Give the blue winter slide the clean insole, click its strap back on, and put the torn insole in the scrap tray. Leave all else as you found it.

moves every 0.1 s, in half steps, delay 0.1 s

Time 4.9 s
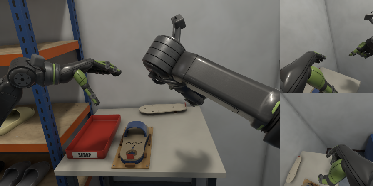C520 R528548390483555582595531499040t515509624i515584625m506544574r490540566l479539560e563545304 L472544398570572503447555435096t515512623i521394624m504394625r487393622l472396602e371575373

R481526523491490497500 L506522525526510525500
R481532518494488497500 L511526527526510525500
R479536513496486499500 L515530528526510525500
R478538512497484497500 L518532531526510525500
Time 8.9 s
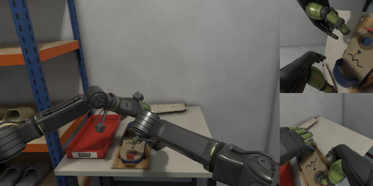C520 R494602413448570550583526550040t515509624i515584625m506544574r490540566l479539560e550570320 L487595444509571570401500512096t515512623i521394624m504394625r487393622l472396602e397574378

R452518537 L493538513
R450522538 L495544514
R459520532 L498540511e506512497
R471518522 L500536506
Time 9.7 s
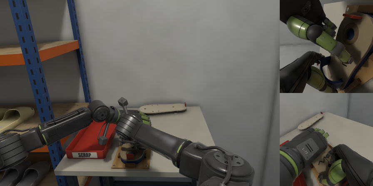C520 R481610425448570549582526550039t515509624i515583625m506544574r490540566l479539560e535573329 L486610448508571570401500511095t515508624i521399625m504398625r488398622l472398604e398580376

R499510499500498500500i500502500 Lt500494500i500505500m500505500r500505500
R499512499 Lt500498500i500499500m500505500r500505500l500503502
R497512497 Lt500500501m500505500r500505500
R498514496i498504500 L500498497m500505500r500505500l500502501
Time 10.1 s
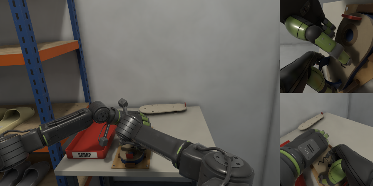C520 R481611425448569550582525551039t515509624i517582625m506544574r490540566l479539560e535573329 L486610448507571570401500510089t515506624i521401625m504403625r488404622l472402606e399580376

R498516496 Lt500486502i500507501m500502500l500504502
R497518497i497505500 Lt502459499i499520502m500508500
R497520497 Lt504437489i499532500m500515499
R497524497i496506500 Lt505432483i499537498m500520498
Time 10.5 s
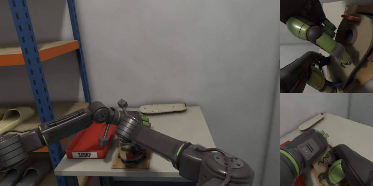C520 R481611425448569551582524551038t515509624i517582625m506544574r490540566l479539560e535574329 L486610448507571570401500510085t515503625i521402625m504404625r488408622l472406608e398580376

R497526497i496507500 L503498500i499538498
R497530497 L504494498t505435483m501521498
R497532497i495508500 L504488498
R497536497i495509500 L504480498t505436484
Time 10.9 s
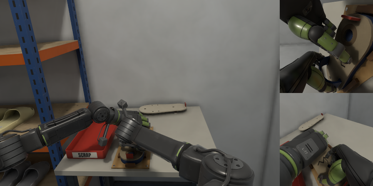C520 R482611425449569552583523551038t515509624i517580625m506544574r490540566l479539560e535574329 L486610448507571570401499510083t515501625i521402625m504404625r488408622l472407608e399580376

R496538496i494511500 L504470498
Ri494513500 L504462498
Ri493515500 L504462496
Ri493515499 L500482500
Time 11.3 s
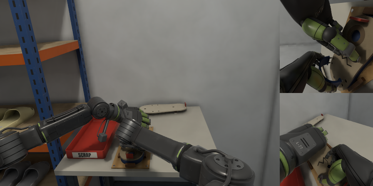C520 R482611425449568552583522552037t515509624i517580626m506544574r490540566l479539560e535574329 L486605447507571570401500510083t515500625i521401625m504403625r488408622l472407608e399578377

Ri492515498 L499492504
Ri492515498 L500498506
Ri491516498 Lt504437484i499540498
hold
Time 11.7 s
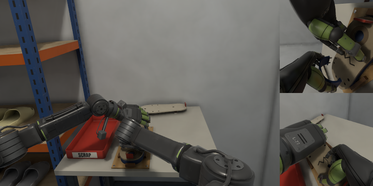C520 R481611425449568552583522552038t515509624i516581625m506544574r490540566l479539560e535574329 L486603447507571570401500510083t515500625i521401625m504403625r488408622l472407608e399577377

Ri491517498
hold
Ri491517497
Ri491517497
L503506506
Ri490518497
hold
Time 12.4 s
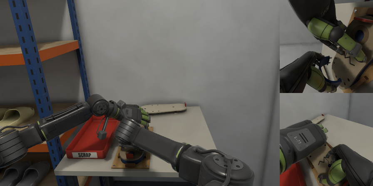C520 R481611425449568552582522552039t515509624i515583625m506544574r490540566l479539560e535574329 L486603448507571570401500510083t515500625i520401625m504403625r488408622l472407608e399577377

L502502504
hold
Rt500503501i494510499 L502500504t503439485i500538499
R503536497t500507500i499497500m500500499r500500499 L499490504t502447490i500533500m500520499
R504526496t501517499i501485499m500500497r500500497l500500498 L497474506501500499500t501456494i500528501m500517499
R503508491t500501500i499501500m501500500r500501500l501500500 L490448510503500500500t501461497i500525502m500516500
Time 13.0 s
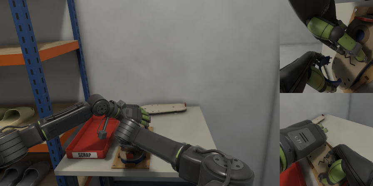C520 R481611425449568552583522552036t515512625i516581625m506544574r490540566l479539559e535574329 L486603448507571570401500510083t515500625i521401625m504403625r488408622l472407608e399577377

R500486486493496504500t500501500i497498500m500500501r500500501l500500501 L485422510503500500500t501465498i500523502m500514500
R504470479501490501500t499508500i497490500 L478402509506500500500t501467499i499524502
R512464476507482498500t500510500i499489500 L478394509507500498500t502468499i499523502m500513500
R513470474511476497500t500511500i500488500 L479394511506500500500t502469499i499521502m500512500
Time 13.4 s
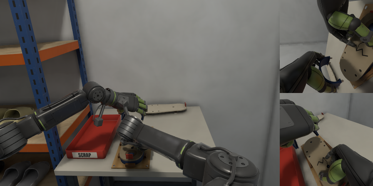C520 R482609423447569549581523554026t515518624i515575626m506544574r490540566l478539560e538573328 L483589451508569572401500510084t514502625i521402625m504403625r488408622l472407608e398570378

R515478476515472495500t500503500 L478396512506500500500i499519502m500510500e502444504
R515482473517468494500t500503500i500496500 L479398513506500500500t502469500e504444504
R515484473517468494500t500500499 L478404515506500500500e507446498
R513486474515470495500t501509498i502490497m500500499r500500498l501500499 L482416510506500500500t502471500
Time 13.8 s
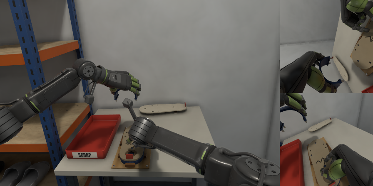C520 R485604418440567545569514571010t515528624i515563626m506544574r490540566l478539560e548572321 L479566454508566575401500511084t514502625i521402625m504404626r488408622l472407608e397559379

R513494474515470495500t500502500i501497499m499500500r500500499l501500500 L485432508
R512496476515472495500t501510498i502489497m500500498r500500498l501500498 L493456502503500500500
R512502476513474495500t501517494i502485494m500500497r500500497l500500497 L497480500
R513504477513476495500t499498501i498506502m500500501r500500501l500500501 L499494499
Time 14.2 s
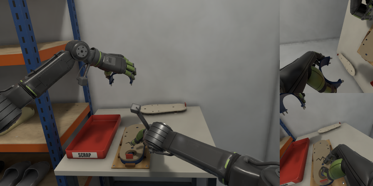C520 R487602412434564539552502585002t516533623i517557624m506544574r490540565l479539559e556572313 L476552457508564577401500511085t515503625i521402626m504404626r488408622l472407608e399551379

R512504478513476495500i498512503m500500502l500500502
R511506477513476495500r500500502l500500502
R511504477513478495500r500500501
R509504481508484497500
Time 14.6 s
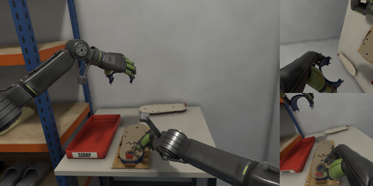C520 R490603408430563533538493592003t515533624i516560625m506544574r490540566l479539560e561571307 L476551457508563577401500511085t515503625i521402626m504404626r488408622l472407608e399550379

R505502489507488498500
R503498494
hold
hold
